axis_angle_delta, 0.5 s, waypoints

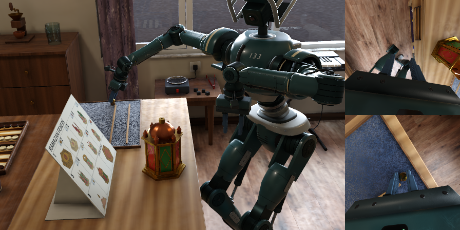R 386 -668 39, 25 -33 -91, -78 -62 1, 21. L 338 192 197, 0 0 -100, 60 -80 0, 40. Base. Camera 1233 1194 880, -49 -76 -42, -83 56 -3

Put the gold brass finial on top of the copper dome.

right position: 0.8 4.4 5.3; rotation: 0.26 -0.84 0.47 0.3; gripper: 0.0
left position: 0.0 0.0 0.0; rotation: -0.34 -0.57 0.75 0.2
base: 0.0 0.0 0.0
